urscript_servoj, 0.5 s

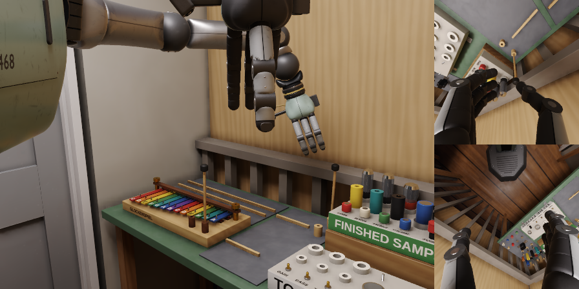R joints 132 19 -104 117 -71 35 100, 410 -33 466, 0 0 -100, 0 100 0, 126, tips 0 -75 145, 23 74 147, 0 74 147, -23 74 147. L joints 81 63 -83 57 -68 4 -17, 635 581 264, 34 -7 -94, 18 98 -1, 33, tips 0 26 145, 23 -25 147, 0 -24 147, -23 -25 146. Torso joints 911. Base. Camera 359 -489 531, 1 97 -24, 100 -1 -3
servoj([2.3044, 0.3236, -1.8223, 2.0452, -1.2326, 0.6104, 1.7395]) # right
rq_move(0) # right
set_thumb([0.000, -0.075, 0.145]) # right
set_index([0.023, 0.074, 0.147]) # right
set_middle([0.000, 0.074, 0.147]) # right
set_ring([-0.023, 0.074, 0.147]) # right
servoj([1.4154, 1.1027, -1.4531, 0.9879, -1.1797, 0.0646, -0.2966]) # left
rq_move(189) # left
set_thumb([0.000, 0.026, 0.145]) # left
set_index([0.023, -0.025, 0.147]) # left
set_middle([0.000, -0.024, 0.147]) # left
set_ring([-0.023, -0.025, 0.146]) # left
set_torso([0.911])
set_base([0.000, 0.000, 0.0000])

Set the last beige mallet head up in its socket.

servoj([2.3031, 0.3231, -1.8216, 2.0473, -1.2316, 0.6091, 1.7426]) # right
servoj([1.5154, 0.7278, -1.8472, 0.3589, -1.0797, 0.4342, -0.4066]) # left
set_index([0.023, -0.024, 0.147]) # left
set_ring([-0.023, -0.024, 0.146]) # left
set_torso([0.912])
set_base([0.000, 0.000, 0.0002])
